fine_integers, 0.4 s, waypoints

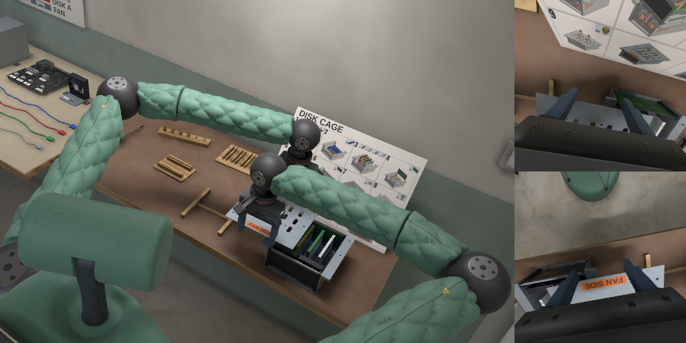R 584 1 114, -1 0 -100, -8 100 0, 80. L 786 15 115, 2 1 -100, 8 -100 -1, 80. Base. Camera -243 -410 1034, 70 37 -61, 55 -82 13
58412,84,11435,1191,-31245,-10,8006,78645,1470,11517,-31305,-1180,-304,7964,0,0,0

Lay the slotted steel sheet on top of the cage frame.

59256,-8018,11331,982,-31399,-53,8000,78594,-7072,11300,-31393,-837,-13,7951,1,-2,4
